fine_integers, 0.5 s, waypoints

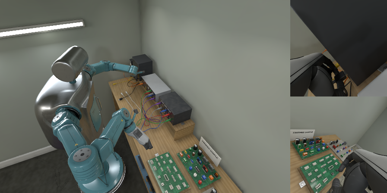R 436 -300 1023, 17 12 -98, 58 -82 0, 11, tips 17 28 106, 18 66 108, 7 43 74. L 450 503 941, 14 14 -98, 20 -97 -11, 6, tips 18 -33 106, 19 -61 108, 7 -45 63. Base. Camera 397 -780 1743, 8 78 -62, 99 -14 -4
43586,-29987,102262,-29195,-9243,-3101,1113,1723,2842,10650,1751,6561,10752,667,4348,7354,44963,50311,94101,-29910,-2892,-2279,584,1787,-3256,10571,1850,-6129,10810,655,-4550,6292,0,0,0

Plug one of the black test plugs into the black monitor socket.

43630,-29975,102248,-29195,-9244,-3098,1238,1665,2821,10591,1768,6619,10767,668,4327,7324,45806,50285,94143,-29952,-2854,-2362,0,2081,-5530,9288,2350,-3829,9210,661,-4474,6267,9,-15,-1
